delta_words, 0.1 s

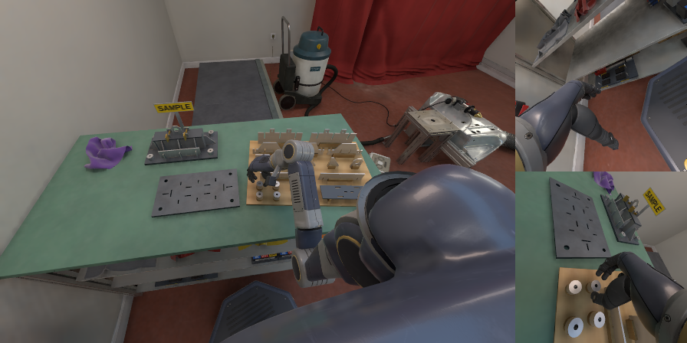R 8 588 406, 0 100 0, -86 0 52, 33, tips 15 23 125, 24 71 126, 6 71 125, -10 40 66, -22 39 60. L -268 982 -149, 0 100 0, 47 0 -88, 96, tips 15 12 123, 21 -106 124, 4 -106 125, -13 -107 122, -28 -104 102. Base. Head -28 52. Camera 1505, 0 79 61, 100 0 0

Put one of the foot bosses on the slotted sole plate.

R right 1 tipaway 0 open 1t500500500i500499500m500500500r500500500l501500499 L right 0 B500500500 E501500
